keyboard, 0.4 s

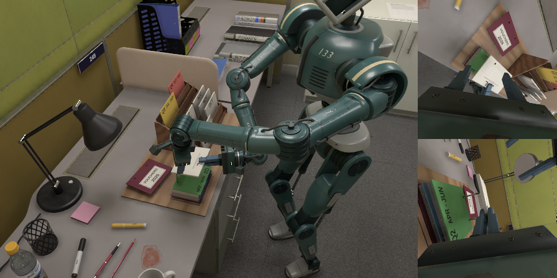R -41 910 887, -100 7 -4, -7 -100 3, 5. L -118 818 804, -16 94 30, -22 -33 92, 70. Base. Camera 1047, -1 67 74, 100 2 0

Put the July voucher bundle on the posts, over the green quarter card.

R> a3 f10 s9 j1 x5
